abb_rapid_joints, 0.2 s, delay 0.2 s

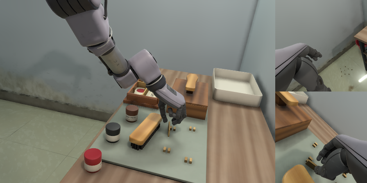R joints -33 24 76 -27 -42 107, 169 -539 63, 1 0 -100, 29 -96 0, 14, tips 15 32 124, 22 61 125, 5 61 125, -11 40 66, -27 37 59. L joints 29 -17 56 158 50 -168, 623 -12 218, 0 0 -100, -100 0 0, 96, tips 15 12 123, 26 -105 124, 5 -106 125, -16 -106 122, -40 -102 103. Torso joints 739. Base. Camera -520 -649 479, 86 29 -42, 35 -93 7
T_ROB_R: MoveAbsJ [-32.7,23.7,76.1,-26.7,-41.6,107.3], vmax, fine, tool0;
T_ROB_R: g_MoveTo 13.6;
T_ROB_R: Set_thumb [15.3,32.4,124.2];
T_ROB_R: Set_index [21.7,60.8,125.5];
T_ROB_R: Set_middle [5.0,61.0,125.1];
T_ROB_R: Set_ring [-11.3,40.3,65.8];
T_ROB_R: Set_little [-27.0,37.4,59.4];
T_ROB_L: MoveAbsJ [29.4,-17.0,56.0,157.8,50.1,-167.7], vmax, fine, tool0;
T_ROB_L: g_MoveTo 96.0;
T_ROB_L: Set_thumb [15.0,12.0,123.1];
T_ROB_L: Set_index [25.9,-105.4,124.4];
T_ROB_L: Set_middle [5.0,-106.2,125.3];
T_ROB_L: Set_ring [-16.1,-106.3,121.7];
T_ROB_L: Set_little [-39.7,-102.0,103.2];
Set_torso [738.6];
Set_base [0.0,0.0,0.0];

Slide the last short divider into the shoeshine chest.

T_ROB_R: MoveAbsJ [-31.1,22.9,73.6,-27.0,-40.9,107.2], vmax, fine, tool0;
T_ROB_R: g_MoveTo 13.5;
T_ROB_R: Set_thumb [15.4,32.3,124.2];
T_ROB_R: Set_index [21.5,60.8,125.5];
T_ROB_R: Set_middle [5.0,61.5,125.1];
T_ROB_R: Set_ring [-11.4,40.5,65.4];
T_ROB_R: Set_little [-27.3,37.4,59.5];
T_ROB_L: MoveAbsJ [29.4,-17.0,55.9,157.8,50.2,-167.7], vmax, fine, tool0;
Set_base [0.2,0.1,0.0];
